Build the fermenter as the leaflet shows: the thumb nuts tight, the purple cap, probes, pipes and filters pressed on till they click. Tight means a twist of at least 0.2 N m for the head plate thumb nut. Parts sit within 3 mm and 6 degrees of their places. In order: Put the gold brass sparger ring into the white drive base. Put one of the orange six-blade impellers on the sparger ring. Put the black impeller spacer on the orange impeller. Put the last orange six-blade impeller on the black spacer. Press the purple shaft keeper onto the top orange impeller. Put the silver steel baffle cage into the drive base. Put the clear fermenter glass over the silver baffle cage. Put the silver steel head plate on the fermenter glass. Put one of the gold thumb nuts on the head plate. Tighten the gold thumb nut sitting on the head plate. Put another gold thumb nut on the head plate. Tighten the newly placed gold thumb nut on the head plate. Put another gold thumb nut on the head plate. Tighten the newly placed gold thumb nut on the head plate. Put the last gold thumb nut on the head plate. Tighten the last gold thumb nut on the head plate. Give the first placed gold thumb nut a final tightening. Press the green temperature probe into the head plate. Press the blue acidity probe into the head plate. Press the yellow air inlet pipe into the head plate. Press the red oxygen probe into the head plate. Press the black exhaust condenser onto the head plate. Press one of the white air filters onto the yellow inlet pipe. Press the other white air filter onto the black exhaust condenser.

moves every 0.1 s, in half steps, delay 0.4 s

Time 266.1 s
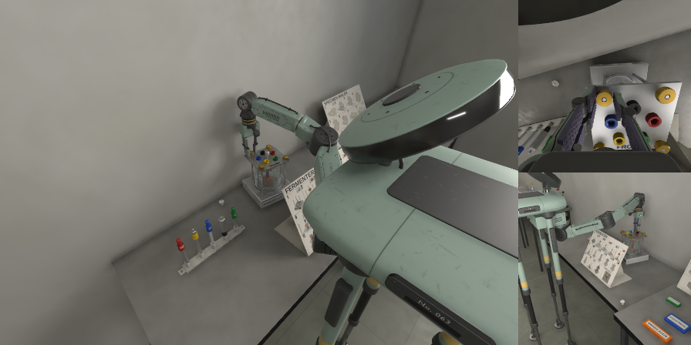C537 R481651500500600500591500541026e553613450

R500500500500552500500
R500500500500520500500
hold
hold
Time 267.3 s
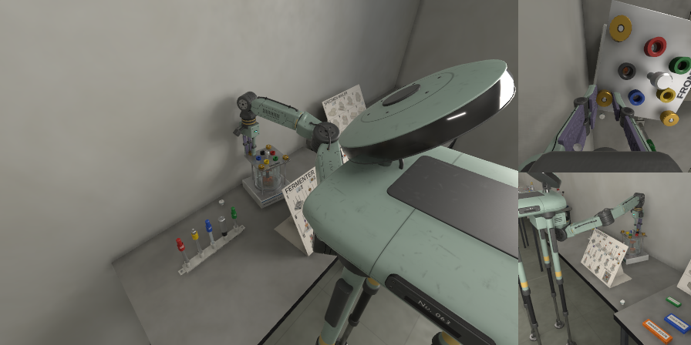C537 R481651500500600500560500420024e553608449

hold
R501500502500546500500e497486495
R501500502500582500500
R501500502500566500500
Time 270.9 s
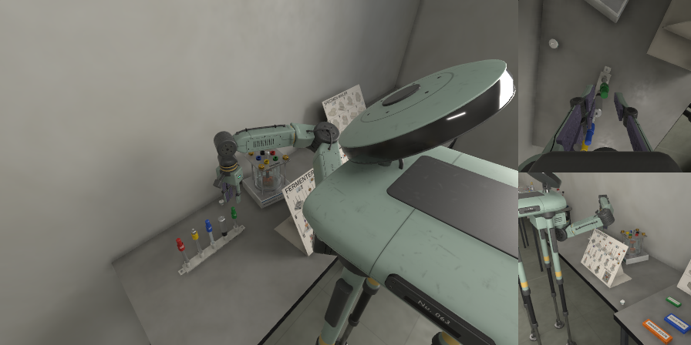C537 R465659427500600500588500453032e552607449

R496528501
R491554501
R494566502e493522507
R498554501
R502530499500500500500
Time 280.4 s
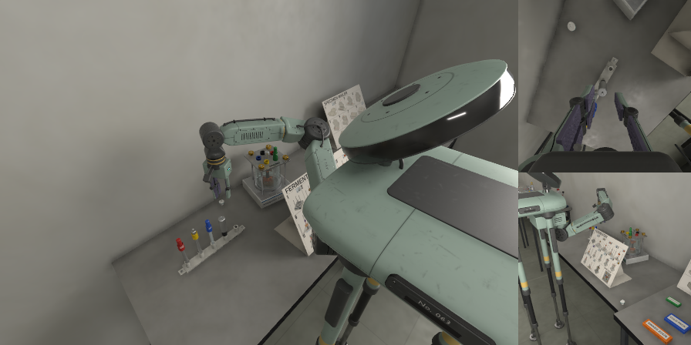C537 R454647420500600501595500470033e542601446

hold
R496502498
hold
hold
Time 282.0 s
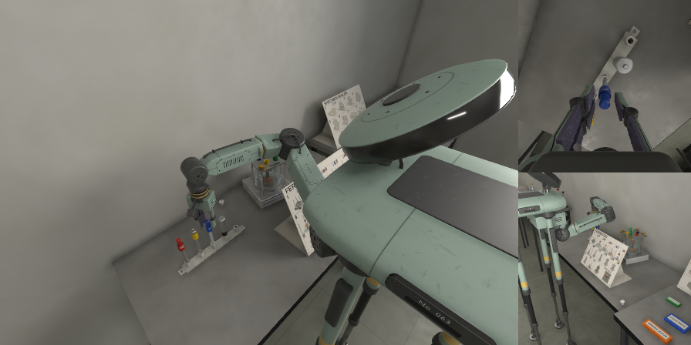C537 R441667405500600500597500475033e521611447

hold
hold
hold
hold
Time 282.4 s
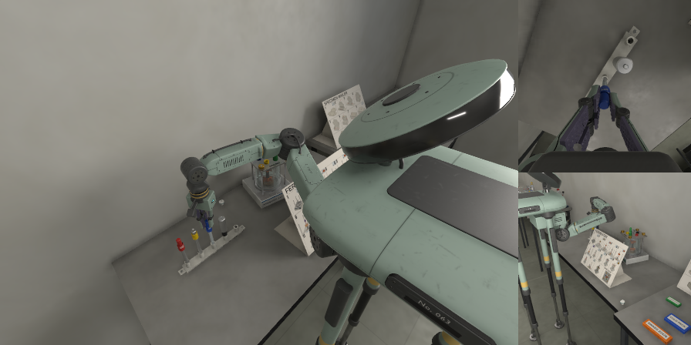C537 R441667405500600500597500475014e521611447

hold
R500462500
R501422504
R499402524
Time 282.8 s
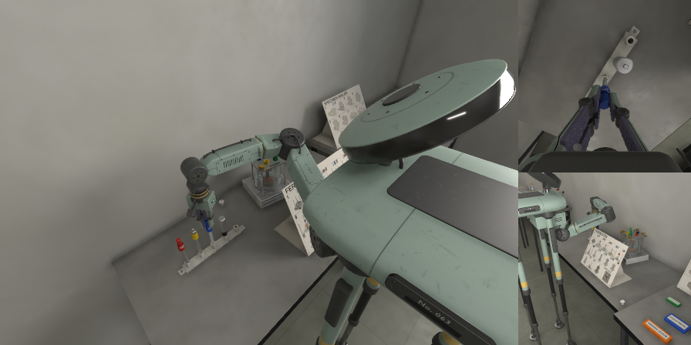C537 R441667405500600500597500475014e521611447

R500404548e516462487
R506414568e523468492
R514422579e528476496
R526432586e536484500
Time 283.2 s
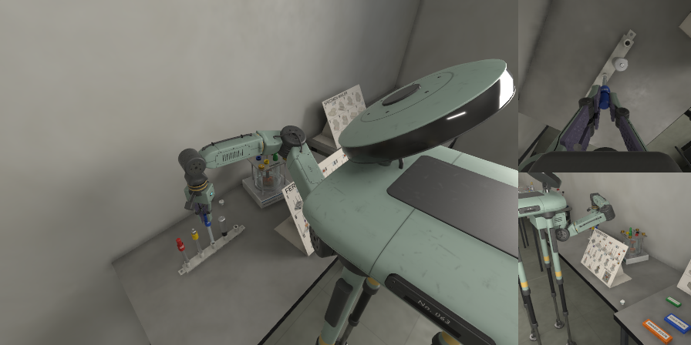C537 R441657405499600500597501475013e521609446

R539438589e543488503
R549444585e548490504
R556446585e549488501
R558452584e548490500
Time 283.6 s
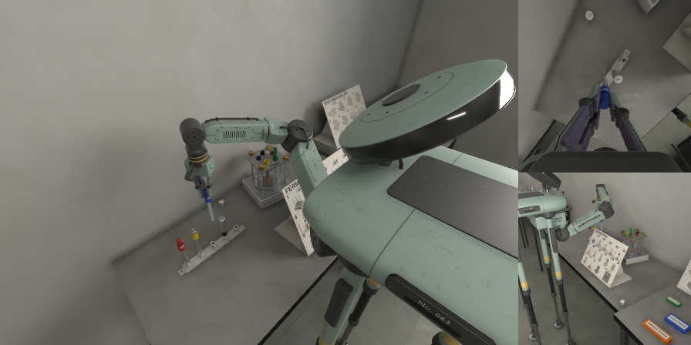C537 R443639420500600500597500475013e526602445

R561454585e545492499
R561454585e539492498
R563454585e539486494
R563458585e541476485
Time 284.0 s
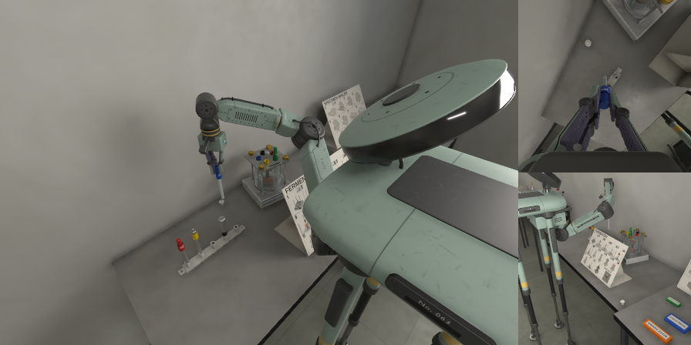C537 R454627439499600500597501475013e536600445

R564462587e536466479
R563466585e531466477
R561472585e524472482
R560482587504500499500e518484488
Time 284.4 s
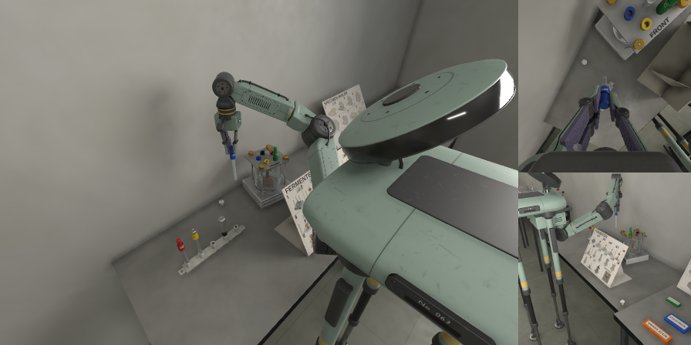C537 R467617457499600500597501475013e546598445

R557492587506500501500e514496496
R548504576503500501500e507502500
R533512557499500498500e497502502
R515510531
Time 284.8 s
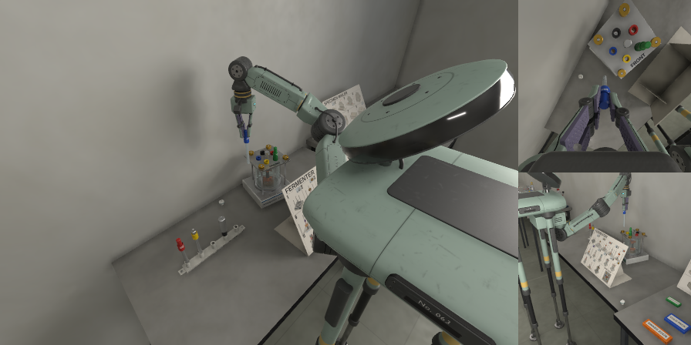C537 R481610475499600500597500475013e552592441

hold
hold
hold
hold
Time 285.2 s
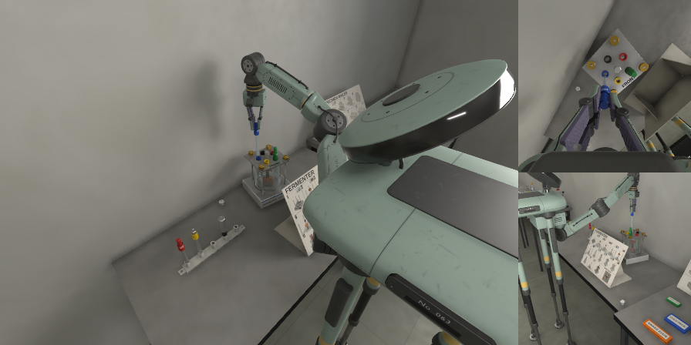C537 R490611490500600500597500474013e554592440

hold
R499500498
hold
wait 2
R500508500
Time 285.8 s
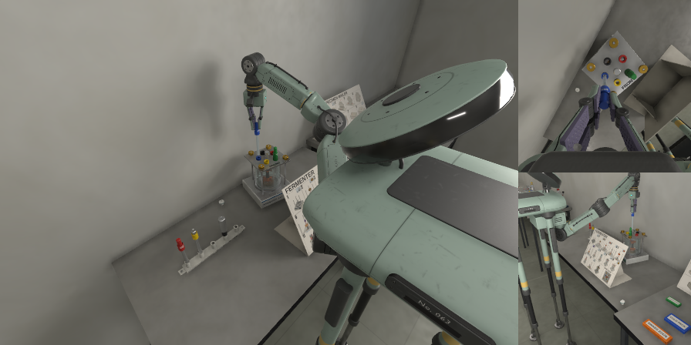C537 R490611490500600501597500475013e553592440

R500516500
R500524500
R500526500
R500518500
hold
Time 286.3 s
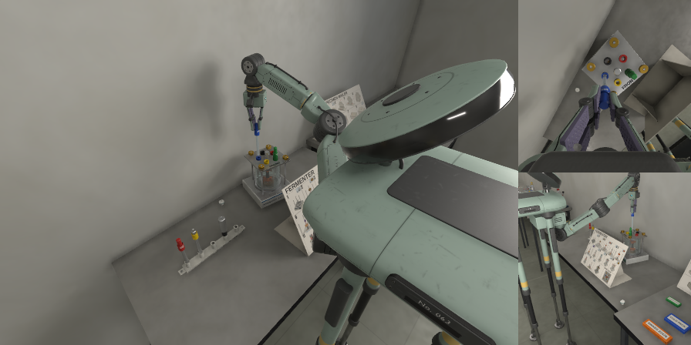C537 R490612490500600501597500475013e554592441

R500500500
hold
R500504500
R500526500
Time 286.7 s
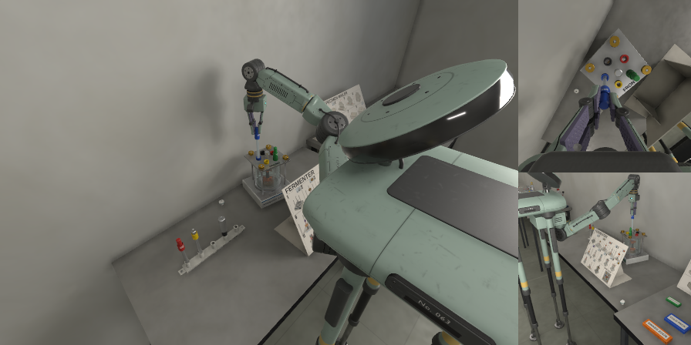C537 R490617490500600500597500475013e556594442

R500552500e522520507
R501576502e528528510
R501584502e530536513
R500578500498500501500e526536514
R500564500e518526510
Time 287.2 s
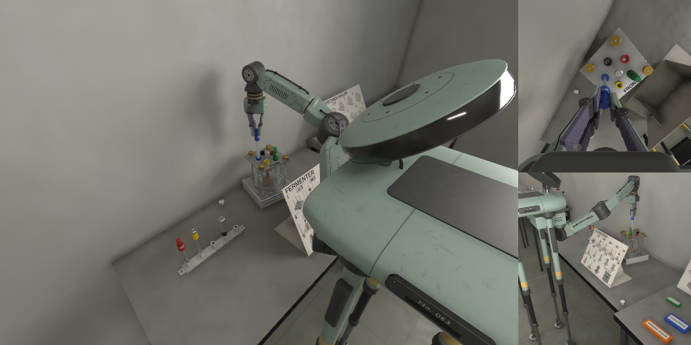C537 R490620490500600501597500475013e557595442

R499548498
R499534498
R500530500
R497536499
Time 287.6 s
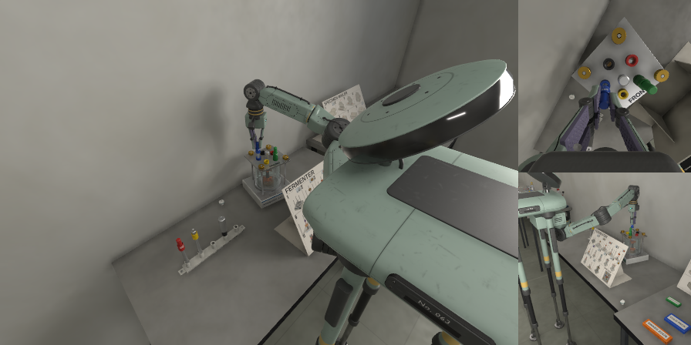C537 R490637490500600500597500475013e563602445

R497538499
hold
hold
R496516501
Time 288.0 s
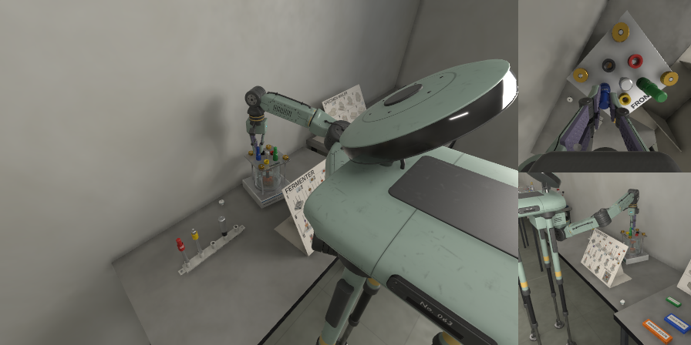C537 R490642490499600501597501475013e565605446

R496500501
R497496499
hold
hold
R497496499500500500515
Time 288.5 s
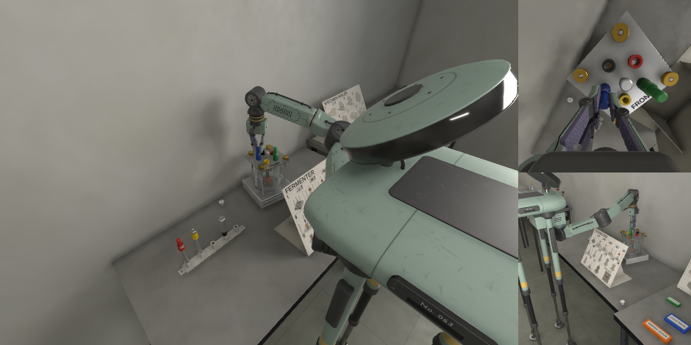C537 R490642490500600501597501474013e565606446

hold
hold
hold
hold
hold
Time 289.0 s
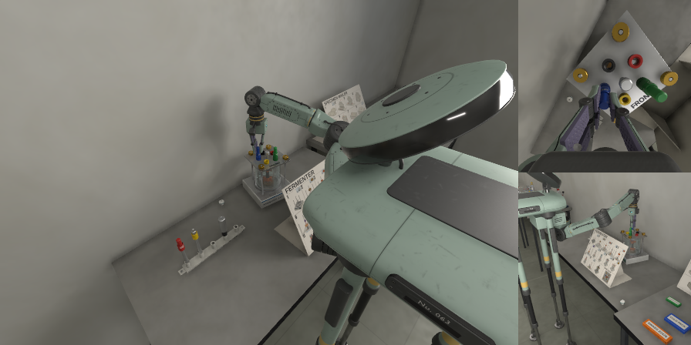C537 R490642490500600500597500474014e565606446

R500484500
R500454500e487474492
R490436485500498500500e482466488
R475438459500496500500e480466487
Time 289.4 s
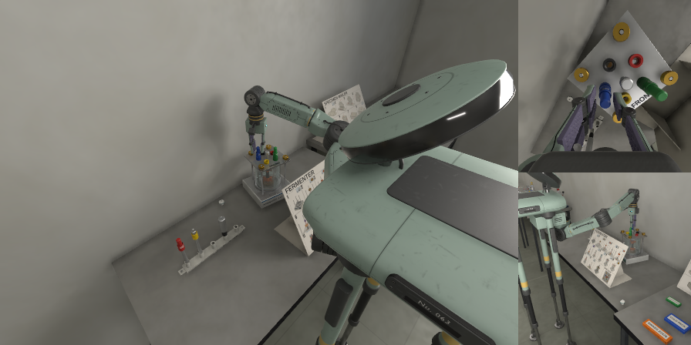C537 R490641490500600500597500474028e565605446

R462456434500494500505e483472489
R452478417500494500500e487480492
R449498412500492500500e488488496
R445510409500492500500e483492499
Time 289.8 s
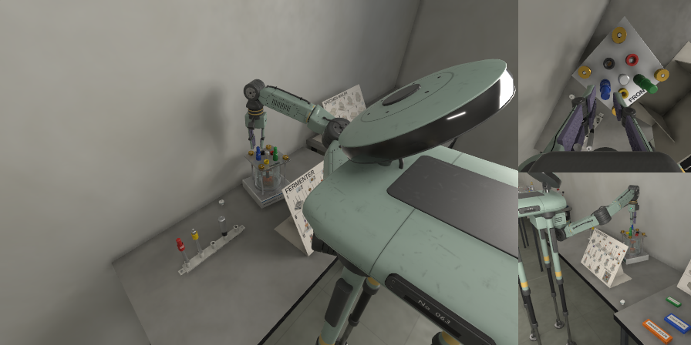C537 R489633489500600500597500475028e563601444

R443516410499492498500e478494500
R444522412497492499500e474496500
R447526415498492501500e469514511
R447528415498494501500e461528521
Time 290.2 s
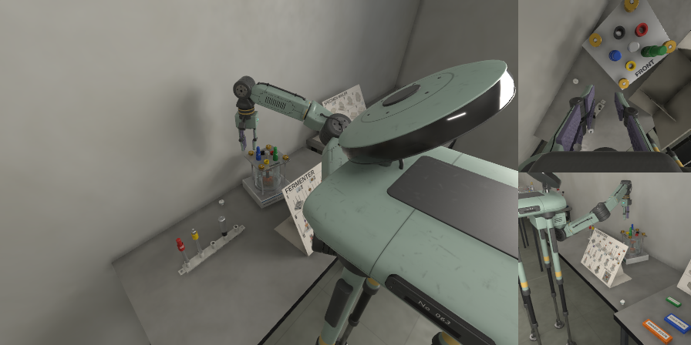C537 R480628473500600501598500480033e560597442

R447530415498494501500
R446532414498492501500
R447532415500492500500
R447532415500494500500
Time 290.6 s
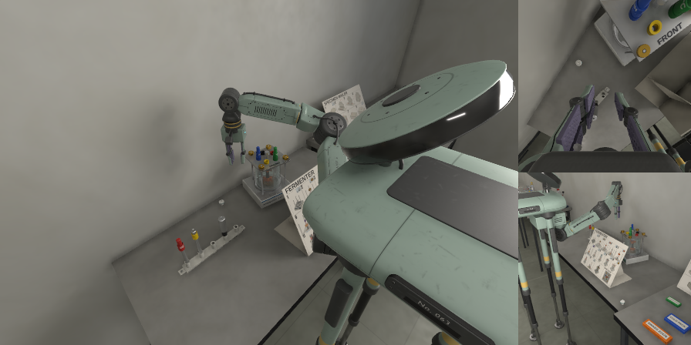C537 R468632454500600501599500486033e554596443

R446532414498494501500e434522505
R448530417498494501500e430526503
R447530415498494501500e427514495
R444528412500494500500e426502486
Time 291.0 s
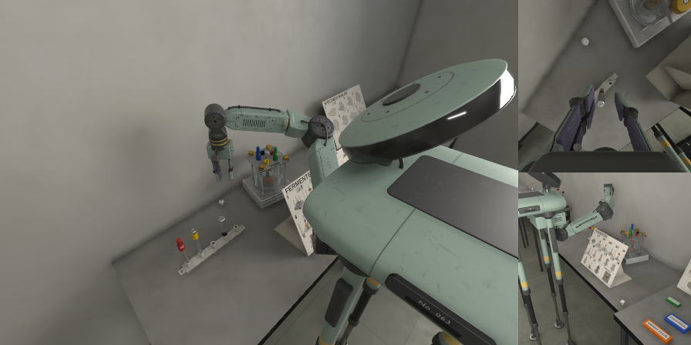C537 R456639436500600501600500491033e543599445

R447528415500494500500e429502482
R447530415498494501500e428502478
R452526427498494501500e435512481
R463518440e442528488
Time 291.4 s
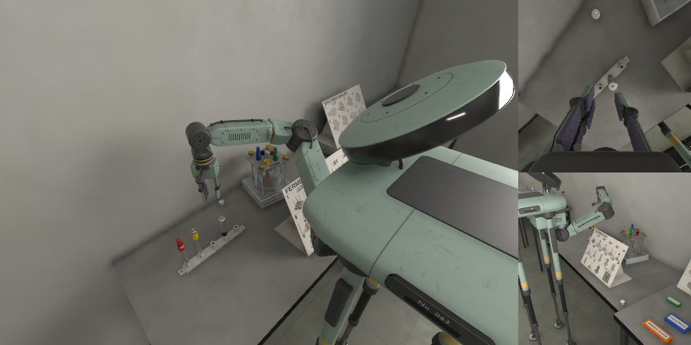C537 R445645417500600500600500495033e529603445

R477512462e458530494
R490504485
R498502497
R500500500
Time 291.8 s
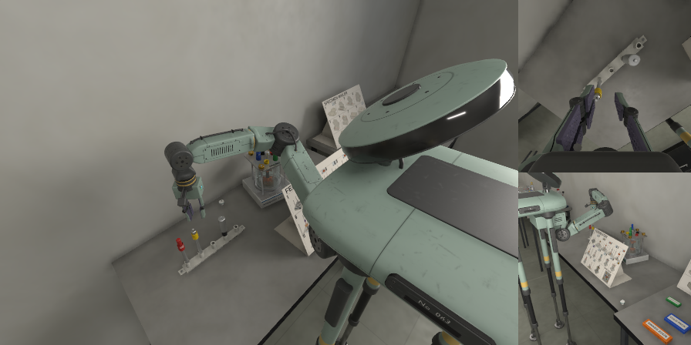C537 R434651399501600500600499500033e512603441

hold
R498514501
R498538501
R498554501
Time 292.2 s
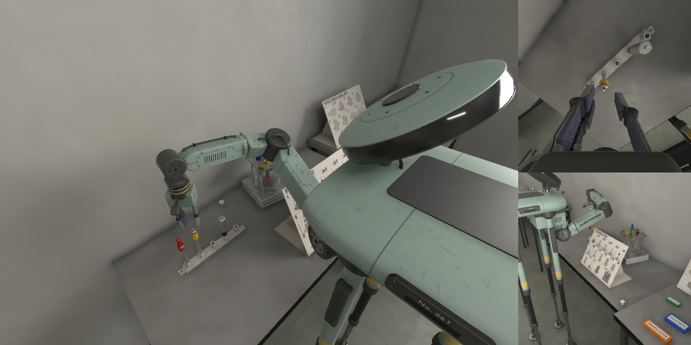C537 R431653394500600500600500500033e507607440

R498554501
R500540500
hold
R500504500501500502500
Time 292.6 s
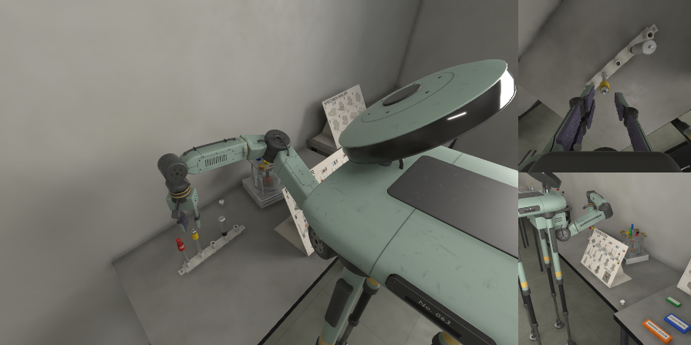C537 R430658394500600500600500500033e507609440

hold
R500500500500500500467
hold
hold
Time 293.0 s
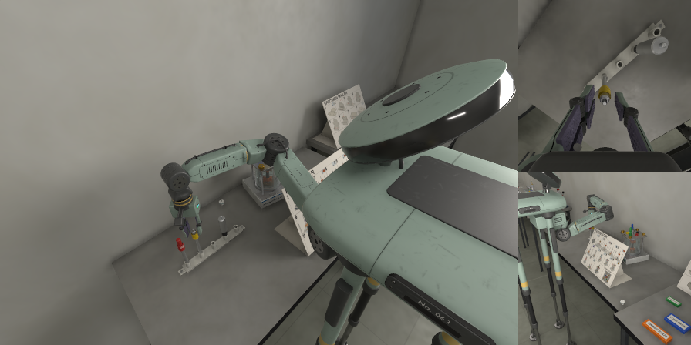C537 R430665394500600500600500500033e506613442

hold
hold
hold
hold
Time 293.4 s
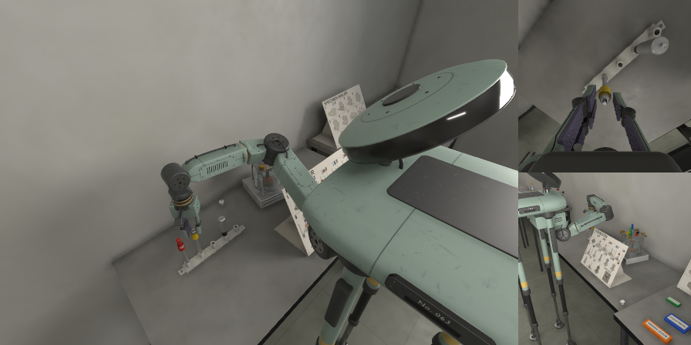C537 R430665394500600500600500500024e506613442

hold
hold
hold
hold
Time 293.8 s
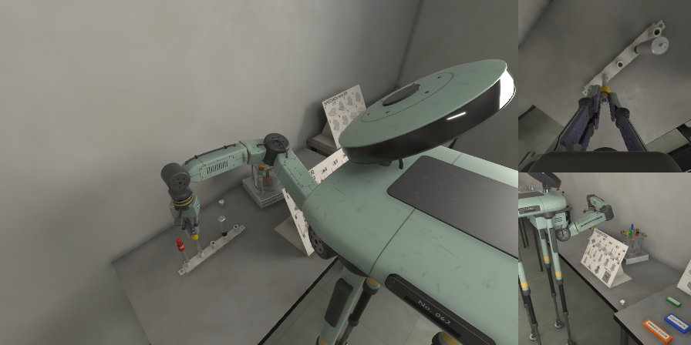C537 R430665394500600500600500500014e506613442

hold
R500460500
R502422503500498500500e507460488
R512406518500496500500e519452490
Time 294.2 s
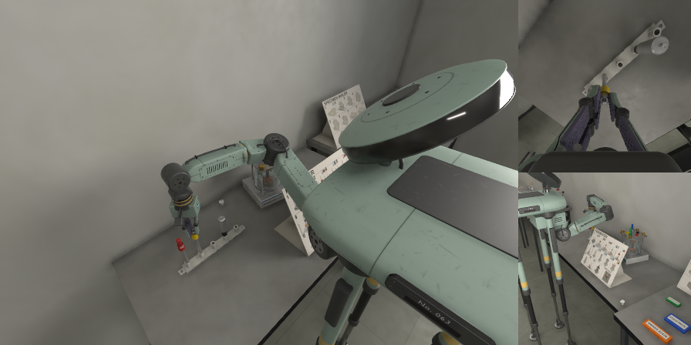C537 R430665394500600500600500500013e506613442

R523410538500494500500
R532420556500490500500
R538426566502488499500
R542432568502488499500
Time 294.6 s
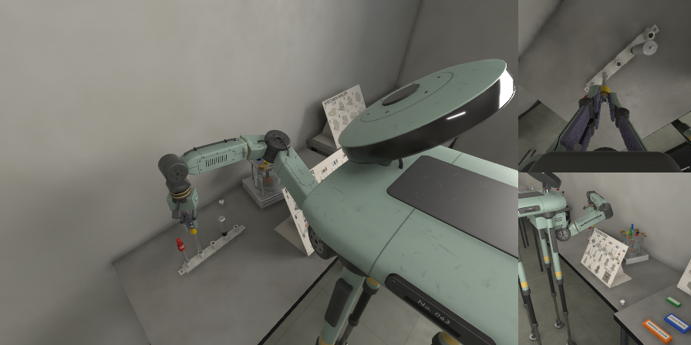C537 R431655395500600500600500501013e507610441

R543434572502486499500
R545438576502486499500e549486509
R546440577503486501500e549486506
R548442576503486501500e547488505
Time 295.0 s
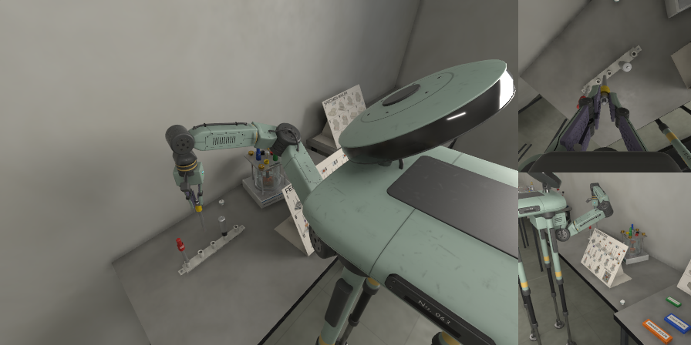C537 R438638407500600500600500508013e515604442

R551446577502486499500e547488502
R553450577502486499500e554474495
R558454577502486499500e562464488
R560460576502488499500e564462484
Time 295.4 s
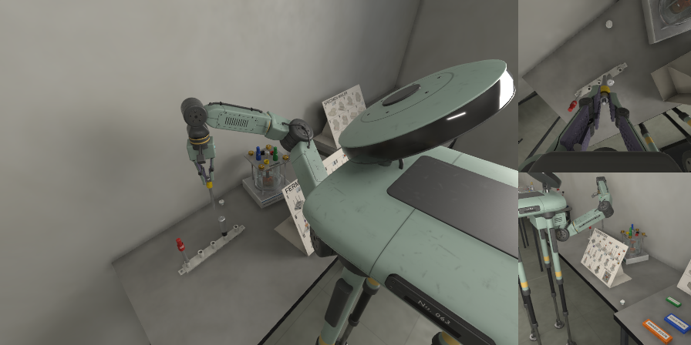C537 R448624423499600501598501519013e526601444

R562464576502488499500e563466483
R563470574503486501500e558472483
R562476569503486501500e552480485
R564480568504488502500e552488488
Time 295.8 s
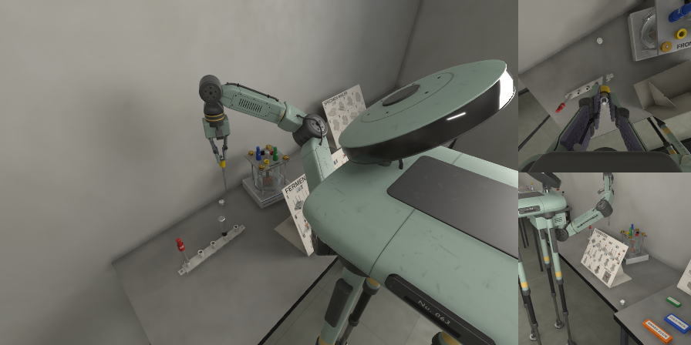C537 R459614439499600501596500529013e538596443

R568484570506488501500e551494490
R572488572506488501500e549498491
R576494575504488499500e549502491
R575502570503488498500e544506495
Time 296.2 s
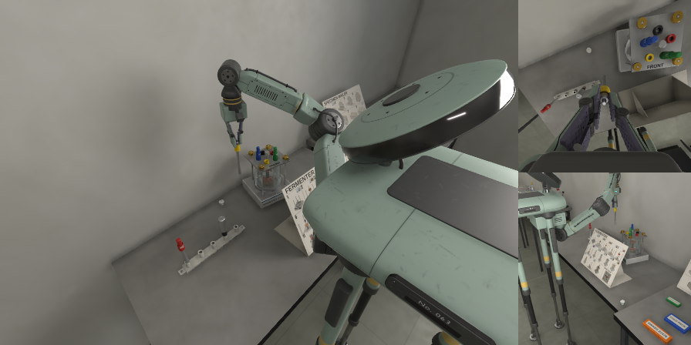C537 R473608455498600502592501538013e550591440

R570510566501490497500e537508495
R557518551498494497500e529508497
R542520535496496498500e521508498
R520512516e510504501
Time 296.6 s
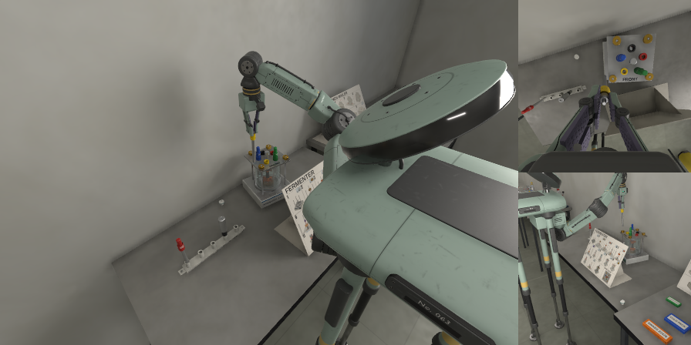C537 R489606471497600505589500546013e561590438

R506506506e503502501
hold
hold
R498504504496500498500
